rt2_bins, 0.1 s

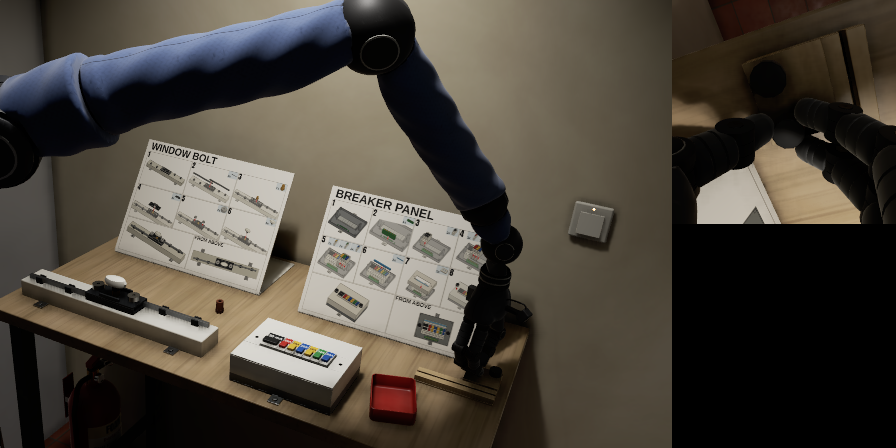R 162 -1087 42, 1 -1 -100, -62 78 -1, 14, tips 0 -19 176, 15 17 177, -15 20 178. Base. Camera -966 -582 829, 90 -15 -40, -12 -99 9

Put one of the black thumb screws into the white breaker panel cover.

0 128 128 128 128 128 128 255 128 128 128 128 128 128 128 128 128 128 128 128
